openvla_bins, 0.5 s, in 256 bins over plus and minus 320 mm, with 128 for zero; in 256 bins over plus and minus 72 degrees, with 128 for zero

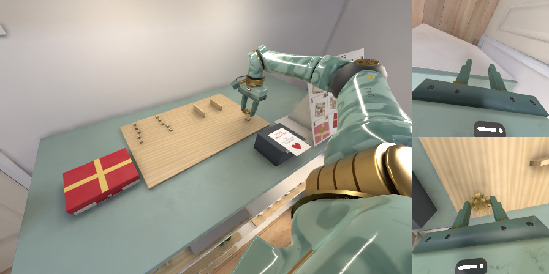R 183 -115 698, -1 74 68, -57 -56 60, 45. L -526 222 288, -31 48 82, -66 -73 18, 38. Base. Head -46 42. Camera 1239, 0 -75 -67

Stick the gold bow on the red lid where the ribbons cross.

88 139 104 127 128 128 81 128 128 128 128 128 128 88 128 128 128 128 128
